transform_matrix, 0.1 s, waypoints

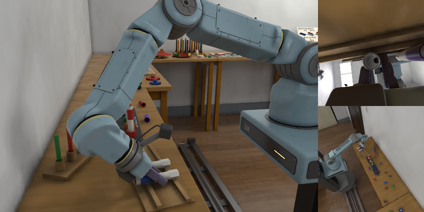R 501 181 23, -69 -13 -71, 18 -98 0, 17. Base. Camera 589 703 361, -15 -94 -30, -99 16 0
matrix: 0.697 0.181 -0.694 0.501 0.125 -0.984 -0.131 0.181 -0.706 0.005 -0.708 0.023; gripper: 0.017
base: 0.000 0.000 0.000

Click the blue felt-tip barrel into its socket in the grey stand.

matrix: 0.697 0.180 -0.694 0.501 0.124 -0.984 -0.130 0.181 -0.706 0.005 -0.708 0.030; gripper: 0.000
